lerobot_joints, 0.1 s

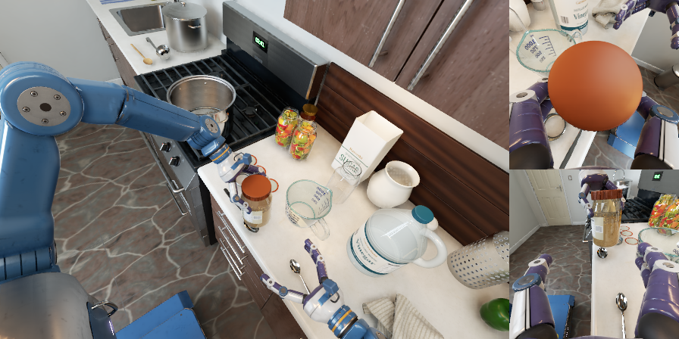R joints 134 11 93 69 -78 -49, 568 -63 1083, -1 97 -26, 100 1 0, 126, tips 0 -72 146, 12 71 147, -12 71 147. L joints 151 15 102 53 -46 -20, 605 135 1094, 31 -71 -64, -90 -43 4, 84, tips 0 52 145, 12 -48 146, -12 -51 146. Torso joints 716. Camera 355 -134 1681, 40 47 -79, 82 -57 8
{"right_j1.pos": 134.1, "right_j2.pos": 11.0, "right_j3.pos": 93.4, "right_j4.pos": 68.7, "right_j5.pos": -78.2, "right_j6.pos": -49.2, "right_grip.pos": 100, "right_thumb_x.pos": 0.0, "right_thumb_y.pos": -72.0, "right_thumb_z.pos": 145.7, "right_index_x.pos": 11.5, "right_index_y.pos": 70.7, "right_index_z.pos": 146.7, "right_middle_x.pos": -11.5, "right_middle_y.pos": 70.7, "right_middle_z.pos": 146.7, "left_j1.pos": 151.1, "left_j2.pos": 15.1, "left_j3.pos": 101.6, "left_j4.pos": 52.8, "left_j5.pos": -46.5, "left_j6.pos": -19.8, "left_grip.pos": 66, "left_thumb_x.pos": 0.0, "left_thumb_y.pos": 51.7, "left_thumb_z.pos": 145.3, "left_index_x.pos": 11.5, "left_index_y.pos": -47.6, "left_index_z.pos": 146.4, "left_middle_x.pos": -11.5, "left_middle_y.pos": -50.6, "left_middle_z.pos": 146.2, "t1.pos": 715.6}

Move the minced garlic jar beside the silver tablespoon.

{"right_j1.pos": 132.5, "right_j2.pos": 6.2, "right_j3.pos": 94.5, "right_j4.pos": 74.6, "right_j5.pos": -77.7, "right_j6.pos": -52.4, "right_grip.pos": 99, "right_thumb_x.pos": 0.0, "right_thumb_y.pos": -71.9, "right_thumb_z.pos": 145.8, "right_index_x.pos": 11.5, "right_index_y.pos": 71.4, "right_index_z.pos": 147.1, "right_middle_x.pos": -11.5, "right_middle_y.pos": 71.4, "right_middle_z.pos": 147.1, "left_j1.pos": 150.0, "left_j2.pos": 13.0, "left_j3.pos": 103.7, "left_j4.pos": 59.0, "left_j5.pos": -53.3, "left_j6.pos": -28.1, "left_grip.pos": 55, "left_thumb_x.pos": 0.0, "left_thumb_y.pos": 9.3, "left_thumb_z.pos": 136.5, "left_index_x.pos": 11.5, "left_index_y.pos": -12.6, "left_index_z.pos": 140.4, "left_middle_x.pos": -11.5, "left_middle_y.pos": -14.4, "left_middle_z.pos": 141.2, "t1.pos": 715.8}
